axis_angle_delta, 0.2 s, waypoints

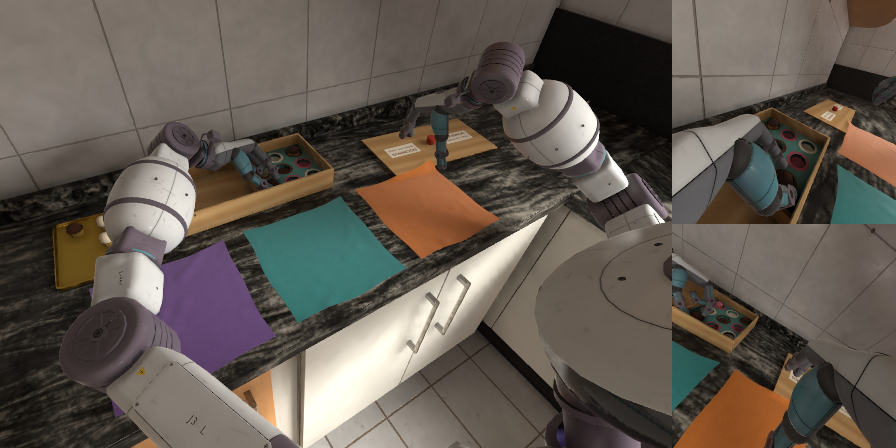R 746 -267 171, 0 0 -100, 100 0 0, 119, tips 21 -14 152, 30 130 154, 6 130 155. L 914 67 50, -43 -56 -71, -79 61 -1, 16, tips 22 -31 153, 23 -81 155, 9 -54 90. Base. Camera 166 326 662, 61 -38 -70, -47 -88 7

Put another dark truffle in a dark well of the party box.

right position: 0.0 0.0 0.0
left position: 0.0 0.0 0.0; rotation: -0.08 1.00 -0.05 0.2; gripper: 1.7; thumb: 0.0 0.1 0.0; index: 0.0 -0.2 0.0; middle: 0.0 0.0 0.1
